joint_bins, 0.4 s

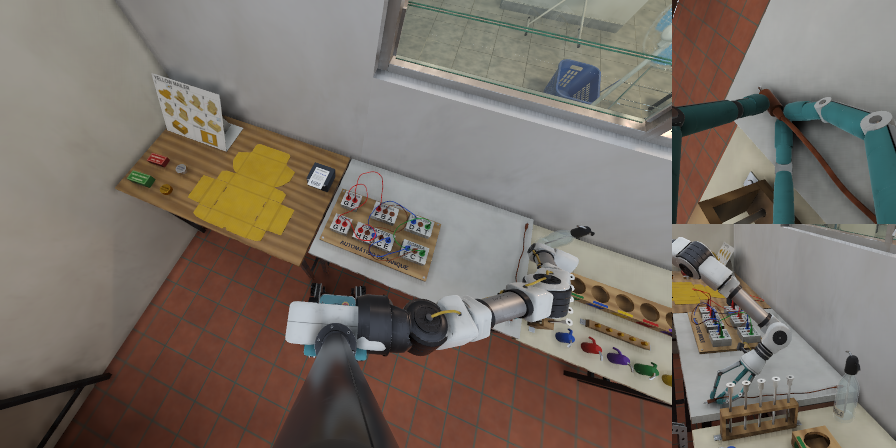R joints 70 76 -125 47 115 -89 -17, 103 -773 18, -64 23 -73, 69 -26 -68, 10, tips 0 -21 201, 6 3 200, -6 3 200. Torso joints 412. Base. Camera 40 -10 1109, 36 3 -93, 8 -100 -1

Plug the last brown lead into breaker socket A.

128 128 128 128 128 128 128 6 128 133 128 128 128 128 128 128 128 128 128 128 128
